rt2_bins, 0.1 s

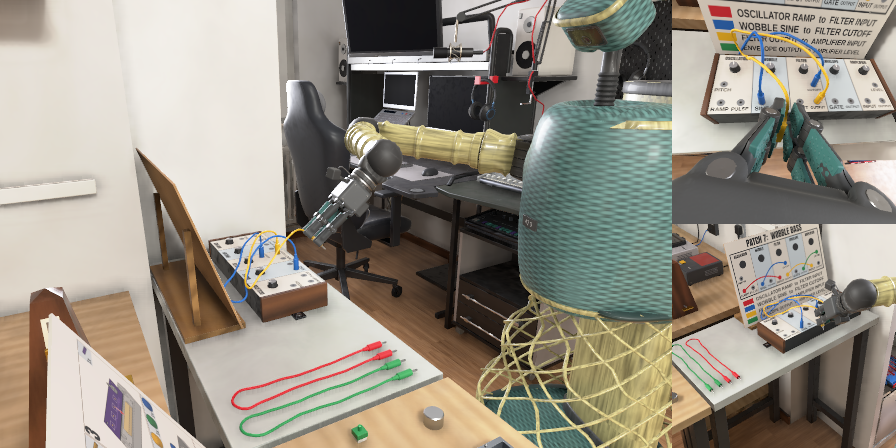R 734 12 113, 71 14 -69, 8 -99 -11, 10. Base. Camera 846 1029 471, -15 -94 -31, -99 16 -1

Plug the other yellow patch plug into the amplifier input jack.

0 133 114 128 129 115 130 254 128 128 128
